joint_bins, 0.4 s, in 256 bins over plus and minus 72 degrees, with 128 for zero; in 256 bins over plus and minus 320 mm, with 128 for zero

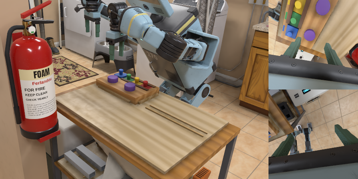R joints 155 59 -86 120 -61 108 -114, 394 -271 1016, 0 0 -100, 0 -100 0, 110. L joints 140 26 -75 103 109 -107 -166, 456 91 997, 0 0 -100, 92 39 0, 64. Torso joints 283. Base. Camera 1115 1125 1415, -54 -72 -44, -81 58 5

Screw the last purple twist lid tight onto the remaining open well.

128 128 128 128 128 128 128 255 128 128 128 128 128 128 128 147 128 128 128 128
